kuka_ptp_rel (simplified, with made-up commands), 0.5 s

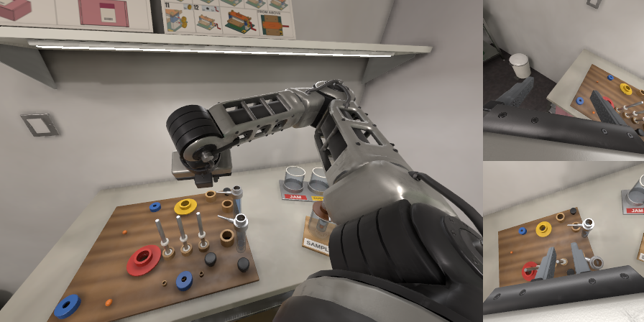R joints 119 56 -104 136 -106 102 112, 397 -262 1133, 49 -38 -78, -61 -79 0, 30. L joints 131 81 -118 139 -123 56 59, 450 247 1168, 82 -17 -54, -20 -98 1, 110. Torso joints 471. Base. Head -48 29. Camera 101 -67 1371, 59 -65 -48, -74 -67 0

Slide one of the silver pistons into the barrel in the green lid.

R: PTP_REL {A1 -10.94, A2 -7.52, A3 -5.87, A4 -0.54, A5 -13.44, A6 -3.89, A7 7.99}
L: PTP_REL {A1 -0.03, A2 0.12, A3 -0.03, A4 0.01, A5 -0.04, A6 -0.06, A7 -0.07}
